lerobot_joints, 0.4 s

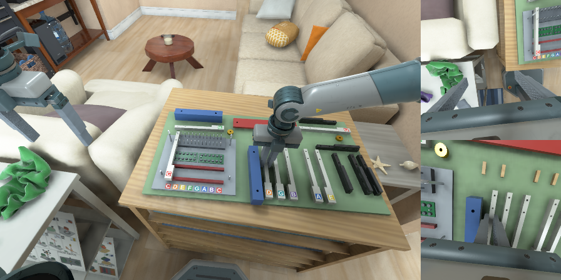R joints 99 33 -118 119 -94 66 -96, 508 -150 27, 0 -1 -100, 0 -100 1, 12. L joints 114 78 -95 133 -74 100 -124, 395 400 236, 0 0 -100, 0 -100 0, 128. Torso joints 666. Base. Camera 131 8 587, 64 6 -77, 9 -100 0
{"right_j1.pos": 99.3, "right_j2.pos": 33.5, "right_j3.pos": -118.2, "right_j4.pos": 118.6, "right_j5.pos": -94.4, "right_j6.pos": 66.3, "right_j7.pos": -95.7, "right_grip.pos": 9, "left_j1.pos": 114.1, "left_j2.pos": 78.4, "left_j3.pos": -95.0, "left_j4.pos": 132.6, "left_j5.pos": -73.7, "left_j6.pos": 100.3, "left_j7.pos": -124.5, "left_grip.pos": 100, "t1.pos": 666.3, "forward.pos": 0.0, "left.pos": 0.0, "turn_left.pos": 0.0}

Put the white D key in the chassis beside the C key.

{"right_j1.pos": 102.7, "right_j2.pos": 34.3, "right_j3.pos": -116.7, "right_j4.pos": 119.7, "right_j5.pos": -90.3, "right_j6.pos": 67.8, "right_j7.pos": -96.9, "right_grip.pos": 7, "left_j1.pos": 114.0, "left_j2.pos": 78.5, "left_j3.pos": -95.0, "left_j4.pos": 132.7, "left_j5.pos": -73.8, "left_j6.pos": 100.2, "left_j7.pos": -124.5, "left_grip.pos": 100, "t1.pos": 667.0, "forward.pos": 0.0, "left.pos": 0.0, "turn_left.pos": 0.0}
